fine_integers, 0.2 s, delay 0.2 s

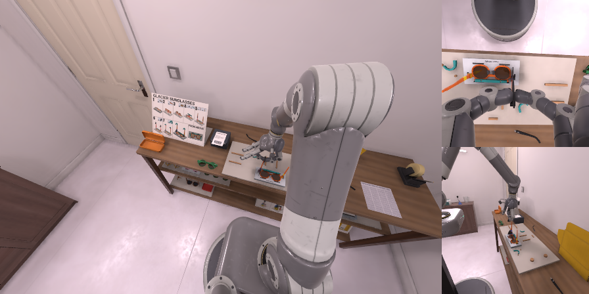R 497 87 182, -13 3 -99, 0 100 4, 0, tips 0 -16 158, 30 115 165, 0 7 160, -30 115 165. Base. Camera 11 179 869, 58 18 -80, 30 -96 0
49658,8661,18156,77,-30101,-532,0,0,-1551,15807,3034,11474,16540,0,729,16015,-3034,11462,16544,0,0,0

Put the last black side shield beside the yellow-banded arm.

49614,6567,18374,83,-30120,-612,0,0,-1465,15749,3034,11898,16169,0,483,15876,-3034,11920,16092,0,1,-3
